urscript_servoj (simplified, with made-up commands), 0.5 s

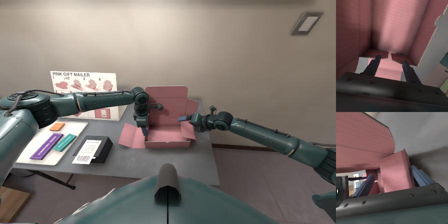R joints 47 49 -69 106 54 -37 67, 509 -105 91, 50 55 -67, 2 -78 -63, 99. L joints 81 29 -98 87 84 -78 -30, 481 115 83, -3 -1 -100, -100 0 3, 61. Torso joints 382. Base. Head 0 44. Camera 109 -1 564, 72 0 -69, 0 -100 0
right: servoj([0.8183, 0.8485, -1.2033, 1.8516, 0.9345, -0.6530, 1.1676])
right: rq_move(24)
left: servoj([1.4123, 0.4993, -1.7178, 1.5252, 1.4730, -1.3550, -0.5239])
left: rq_move(114)
set_torso([0.382])
set_base([0.000, 0.000, 0.0000])
set_head([-0.0013, 0.7682])

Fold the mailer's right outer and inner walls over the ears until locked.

right: servoj([0.8295, 0.8431, -1.2100, 1.8537, 0.8963, -0.7068, 1.1747])
right: rq_move(87)
left: servoj([1.3915, 0.4949, -1.7293, 1.5113, 1.4659, -1.3375, -0.5318])
left: rq_move(112)
set_base([0.000, 0.000, 0.0001])
